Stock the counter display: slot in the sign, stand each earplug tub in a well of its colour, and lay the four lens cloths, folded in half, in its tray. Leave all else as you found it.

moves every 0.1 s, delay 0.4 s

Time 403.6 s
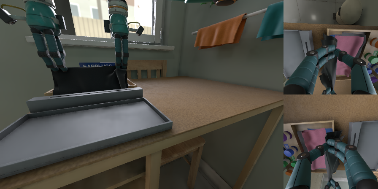C519 R485502346498600506534506406000t500487643i512499645m488499644e559450329 L441501330498600506467493594000t500516644i512504645m488504644e391452271 E481519

R496509511502500501500 L496509510502500500500
R496509511502500501500 L496509511502500501500e503501503
R496508511 L496508511502500501500
R496508511502501500500 L496508511502500501500
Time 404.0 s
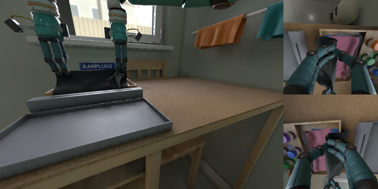C519 R484505351497600509533509406000t500487643i512499645m488499644e558452329 L439505335496600509467490594000t500516644i512504645m488504644e392454273 E481519

R496509510502501501500 L496509510
R496508510502500501500 L496508510502500500500
R497507510 L496507510
R497507508 L496506508
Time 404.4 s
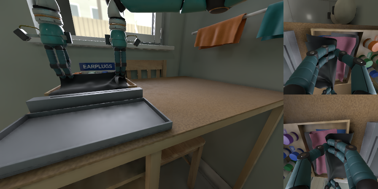C519 R482509356496599511533512406000t500487643i512499645m488499644e556455330 L437509340496599512467487593000t500516644i512504645m488504644e393455274 E481519

R497506506501500500500 L497506507501500501500
R498504505 L498504505
R499502504 L499503503
hold
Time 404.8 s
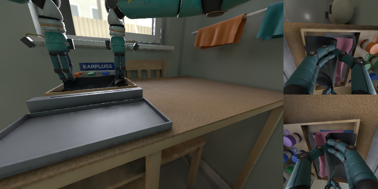C519 R480513361495599513533514407000t500487643i512499645m488499644e554456330 L436512345495599514467485593000t500516644i512504645m488504644e394458275 E481519

L500501501
R500500500
hold
hold
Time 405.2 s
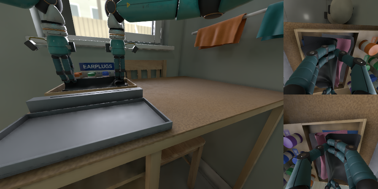C519 R479515363495599514533515407000t500487643i512499645m488499644e552458330 L435514347495599515467484593000t500516644i512504645m488504644e395458276 E481519

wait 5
R499500502 L499500501
R499501504 L499501502
R498502505501500501500 L499502503
R497502506 L498503504501500500500
R497502507 L497503505
R496503508501500500500 L496503506501500501500
